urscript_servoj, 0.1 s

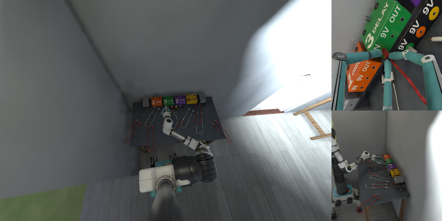R joints 16 24 -54 98 -30 -59 -106, 655 -104 106, 88 -5 -48, -48 3 -88, 13, tips 0 -18 199, 7 8 197, -8 7 197. Torso joints 482. Base. Camera 37 -15 1189, 47 -7 -88, -15 -99 0
servoj([0.2860, 0.4189, -0.9401, 1.7053, -0.5313, -1.0310, -1.8580])
rq_move(236)
set_thumb([0.000, -0.018, 0.199])
set_index([0.007, 0.008, 0.197])
set_middle([-0.008, 0.007, 0.197])
set_torso([0.482])
set_base([0.000, 0.000, 0.0000])

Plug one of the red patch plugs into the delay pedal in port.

servoj([0.2905, 0.4168, -0.9368, 1.6963, -0.5369, -1.0249, -1.8534])
rq_move(234)
set_index([0.016, 0.009, 0.200])
set_middle([-0.017, 0.009, 0.200])
set_base([0.000, 0.000, 0.0001])
